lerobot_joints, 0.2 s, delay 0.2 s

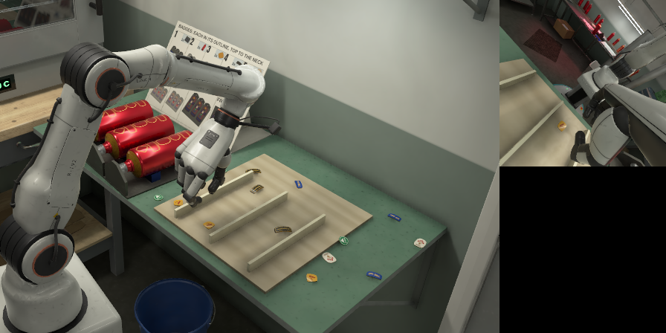R joints -8 21 94 -45 126 122, 486 48 83, -1 14 -99, -95 -32 -4, 18, tips 24 39 155, 25 94 157, 9 62 105, -14 57 94, -30 56 85. Torso joints 467. Base. Camera -172 -921 949, 53 65 -55, 80 -60 7
{"j1.pos": -7.7, "j2.pos": 20.6, "j3.pos": 93.8, "j4.pos": -44.7, "j5.pos": 126.2, "j6.pos": 122.0, "grip.pos": 13, "thumb_x.pos": 24.1, "thumb_y.pos": 38.9, "thumb_z.pos": 155.2, "index_x.pos": 24.6, "index_y.pos": 94.4, "index_z.pos": 156.7, "middle_x.pos": 8.8, "middle_y.pos": 62.0, "middle_z.pos": 105.0, "ring_x.pos": -13.9, "ring_y.pos": 57.3, "ring_z.pos": 93.8, "little_x.pos": -30.3, "little_y.pos": 55.5, "little_z.pos": 84.7, "t1.pos": 466.6, "forward.pos": 0.0, "left.pos": 0.0, "turn_left.pos": 0.0}

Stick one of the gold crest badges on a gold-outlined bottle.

{"j1.pos": -6.9, "j2.pos": 25.1, "j3.pos": 94.2, "j4.pos": -43.1, "j5.pos": 122.7, "j6.pos": 136.4, "grip.pos": 13, "thumb_x.pos": 24.2, "thumb_y.pos": 38.8, "thumb_z.pos": 155.2, "index_x.pos": 24.6, "index_y.pos": 94.4, "index_z.pos": 156.7, "middle_x.pos": 8.3, "middle_y.pos": 62.0, "middle_z.pos": 105.1, "ring_x.pos": -13.9, "ring_y.pos": 57.1, "ring_z.pos": 94.3, "little_x.pos": -29.9, "little_y.pos": 55.6, "little_z.pos": 84.9, "t1.pos": 466.6, "forward.pos": 0.0, "left.pos": 0.0, "turn_left.pos": 0.0}
